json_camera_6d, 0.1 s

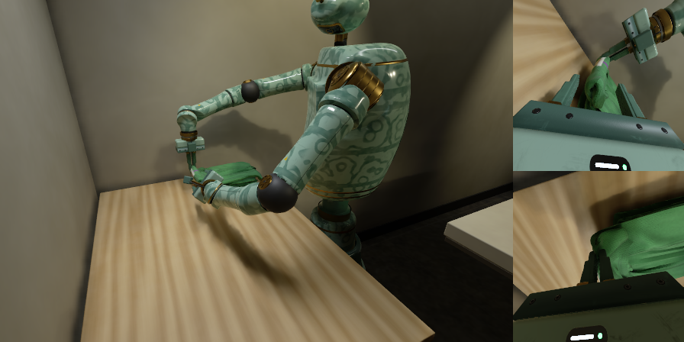R -273 -19 1166, 1 93 36, 91 -16 39, 6. L -209 37 1045, -42 -18 89, 59 -80 11, 68. Base. Camera 560, 0 -92 -40
{"right": {"position": [-0.273, -0.019, 1.166], "rotation": [-0.417, -0.321, 0.850, 0.909, -0.158, 0.386], "gripper": 0.006}, "left": {"position": [-0.209, 0.037, 1.045], "rotation": [-0.694, -0.568, -0.442, 0.587, -0.802, 0.111], "gripper": 0.068}, "base": [0.000, 0.000, 0.000]}

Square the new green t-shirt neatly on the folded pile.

{"right": {"position": [-0.273, -0.019, 1.166], "rotation": [-0.416, -0.320, 0.851, 0.909, -0.157, 0.385], "gripper": 0.004}, "left": {"position": [-0.218, 0.033, 1.062], "rotation": [-0.695, -0.566, -0.443, 0.583, -0.804, 0.113], "gripper": 0.068}, "base": [0.000, 0.000, 0.000]}
